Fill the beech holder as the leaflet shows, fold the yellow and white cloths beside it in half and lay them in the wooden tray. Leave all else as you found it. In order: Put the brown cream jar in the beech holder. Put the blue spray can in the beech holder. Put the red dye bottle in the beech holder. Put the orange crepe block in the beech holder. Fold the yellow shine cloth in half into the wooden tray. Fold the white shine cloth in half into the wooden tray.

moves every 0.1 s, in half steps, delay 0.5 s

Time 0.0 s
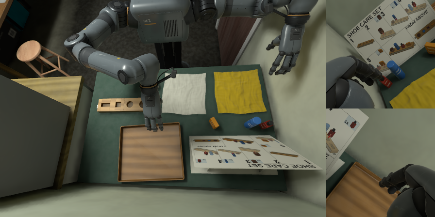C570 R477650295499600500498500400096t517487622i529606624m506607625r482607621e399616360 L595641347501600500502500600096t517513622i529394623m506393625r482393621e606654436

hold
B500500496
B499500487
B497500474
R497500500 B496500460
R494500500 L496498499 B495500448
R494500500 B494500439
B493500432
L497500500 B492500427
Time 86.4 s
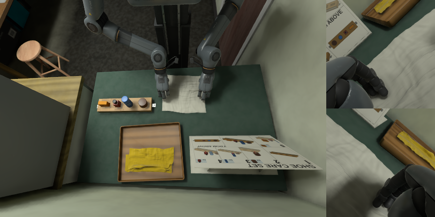C570 R481702346501600499502499400036t516516624i525562625m506574625r486565621e402628410 L531702342500600499513502599041t517484623i525433625m506419624r486436621e576616435

Rt500508500i499493499m500493499r501494500 Lt500494500m500505500r500506500
Rt500508499m500493499r501494500 L501502499t500493500m500505500
R499500499t500509499m500493499r501494499 Lt500492500m500505500r500504500
Rm500494500 L501502499t500492500m500505500
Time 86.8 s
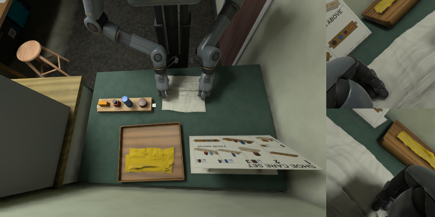C570 R481702346501600499502499400024t516521624i524555625m506568625r486558621e402628410 L531702342500600499513501599033t517479624i525436624m506424625r487443621e576616435

Rt501507500m500495500 Lt500497499m500505500
Rt500505500m500494500 Lm500505500r500501500
Rt500506500m500494499 Lm500506500
Rt500507500m500493499 Lm500506500
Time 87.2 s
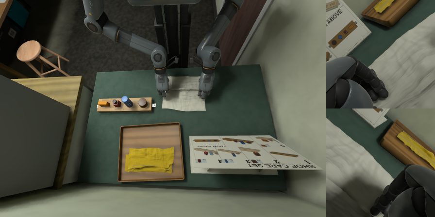C570 R481702346501600499502499400010t516527624i524548624m506560625r487550621e402628410 L531702342500600499513501599027t517476624i525436624m506429625r487450621e576616435

Rt501503499i500501500 Lm500506500
Rt501511497i500496499m500495498 Lm500506499
Rt502518494i499491497m500493496 Lm500507499
Rt503523492i499488495m500491495 Lm500506499
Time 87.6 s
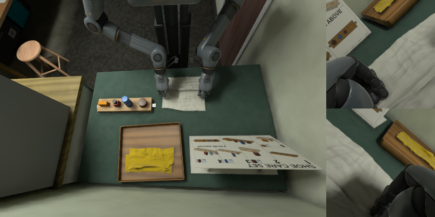C570 R481701346501600499502499400002t516533624i524548624m506555626r487547621e402628410 L531702342500600499513501599022t517474624i525436624m506435625r487452621e576615435

Lm500505500
Lm500505500
Lm500505500
Lm500505500
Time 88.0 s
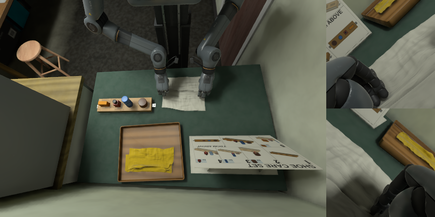C570 R481701346501600499502499400000t516535624i524549625m506554626r487547621e402628410 L531702342500600499513501599018t517473623i525436624m506440625r487452621e576616435

Lm500505500
Lt501494499i500502499m500501499r500495500
Lt501486497i499506498m500502498
Lt502481494i499509497m500504497r500497500
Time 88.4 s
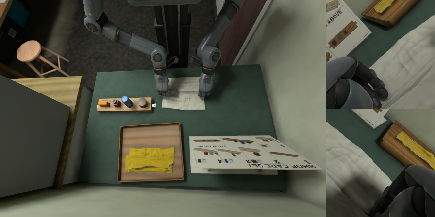C570 R481701346501600499502499400000t516535624i523547624m506552626r487547621e402628410 L531702342500600499513501599015t517472623i525436624m506447625r487452621e576616435

Lt501484495i499508498
Lm500505498
Lr500501500
Lt501490497i500504499m500506498r500502500
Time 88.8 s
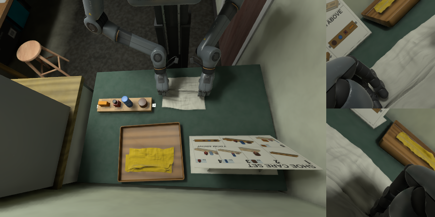C570 R481701346501600499502499400000t516535624i523546623m506552626r487547621e402628410 L531702342500600499513501599010t517470623i525437624m506450624r487450621e576616435

Lm500507497
R500498503e496500493 L500494500i500505499
R500490503 L500486500t501489496m500507497r500501500
R499478501501500501500 L500476500i500505498m500507497r500501500
R499468499503500500500 L501468499501500499500i500505498m500507497r500501500e523488496
R500466500t505518493 L500468500t500490496m500507497r500501500e522488494
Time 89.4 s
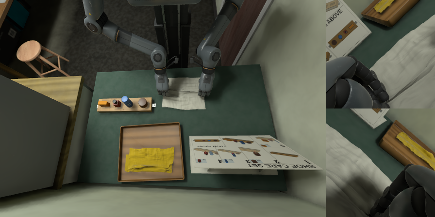C570 R481701346501600499502499400000t516535624i523546623m506552625r487547621e402628410 L531702342500600499513501599000t518460621i524444623m506450625r487449621e576616435

R500474500m500496498 L500474500e515490498
R500484500 L500484500501500501500r500501500e507494501
Rt504512496i500496498m500499499r500502500 Li500505499
Ri500499499r500504500
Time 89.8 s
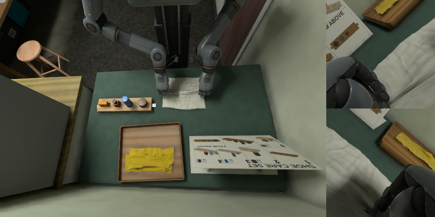C570 R481699346501600499502499400000t514540623i523545623m506549624r487547621e401628409 L531699342500600499513501599000t518459621i524445623m506451625r487451621e578615436

Ri500499499 Lt501489496
Rt504511496i500500499 Li500505498m500507497
Rt503504498i500503500m500501500
Rt502502500i500504501
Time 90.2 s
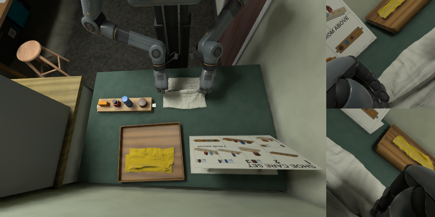C570 R481693346501600500502500400000t514540623i523545623m506549624r487547621e400627409 L531693342500600500513500599000t518459621i524445623m506451625r487452621e581613435

Rt502503499 Lt501489496
Rt502499500i501510503m500504501r500504501 Lt500494498i500502499m500502498r500496501
R501502499t501489501i502517503m500509501r499509501 L500502500t499508501i501491501m500489499r499485501
R500506497t501480500i502525502m500520501r498520501 L500506500t499521503i502481502m500478500r498476501
R500508497t501480500i502523501m500516500r499516500 L500508500t498525503i502480502m500476500r498475500
